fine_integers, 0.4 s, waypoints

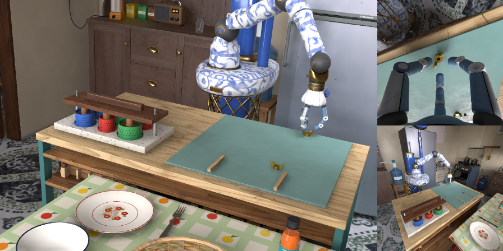R 320 475 54, 0 0 -100, 77 64 0, 37, tips 0 -27 147, 23 14 147, -23 13 147. Base. Camera 2033 747 698, -84 -39 -38, -44 90 6
31951,47507,5375,13278,28458,-68,3734,0,-2656,14672,2309,1356,14654,-2327,1307,14672,0,0,0

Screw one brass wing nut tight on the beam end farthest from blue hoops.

31649,47332,2169,12909,28636,-47,3786,0,-2680,14679,2336,1371,14664,-2361,1317,14683,3,-9,0
